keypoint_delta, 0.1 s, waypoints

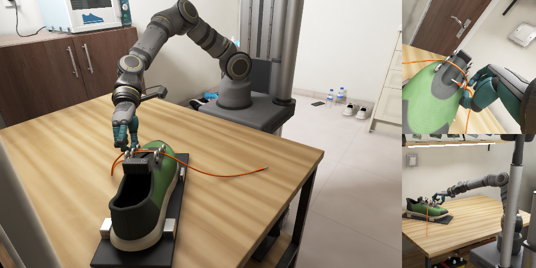R -165 301 471, 10 92 -38, -13 -37 -92, 5, tips 15 27 91, 15 52 91, 5 36 62. Base. Camera 1193, -2 48 87, 100 4 0

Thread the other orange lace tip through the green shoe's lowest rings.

R502489505498502504497498495t500500500i500500500m500500500 B500500501
